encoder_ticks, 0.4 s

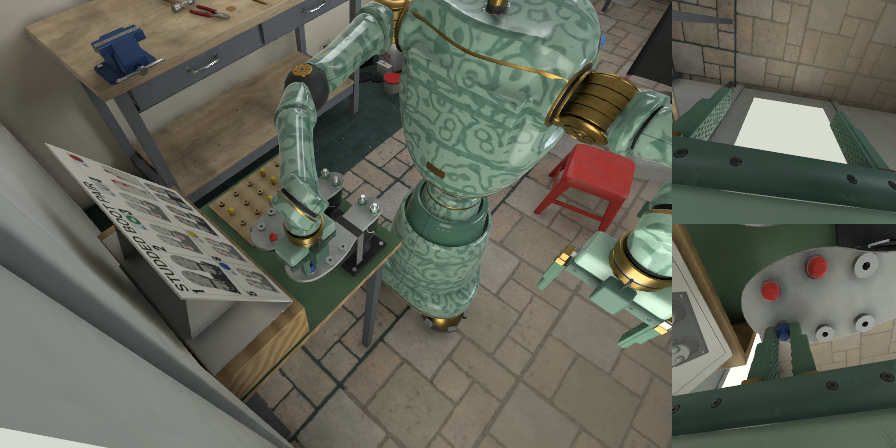R joints 96 -2 -86 51 120 -110 -5, 594 11 148, 0 0 -100, -100 -5 0, 14. L joints 151 77 -122 111 153 -129 80, 407 412 307, 0 0 -100, 0 100 0, 110. Torso joints 268. Base. Camera 804 332 830, -38 -43 -82, -73 69 -2
3143,2023,1070,2624,3409,794,1996,14,3772,2923,662,3313,3789,575,2955,110,268,0,0,2048

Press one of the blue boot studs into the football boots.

3146,2019,1072,2617,3413,789,1995,29,3770,2923,662,3313,3788,576,2954,110,268,0,0,2048
